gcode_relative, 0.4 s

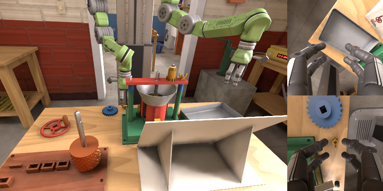R 365 -80 53, 0 0 -100, -100 0 0, 29, tips 19 -23 146, 18 23 146, -18 23 147, -18 -23 146. L 472 433 221, 0 0 -100, 65 -76 0, 43, tips 18 30 147, 18 -29 146, -18 -29 146, -18 29 147. Base. Camera 1051 -90 490, -85 14 -50, 13 99 5

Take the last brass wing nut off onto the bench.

T1 G91 G1 X-0.3 Y27.1 Z82.9
T2 G91 G1 X0.0 Y0.0 Z0.0 A0.0 B0.0 C0.0 S42.2
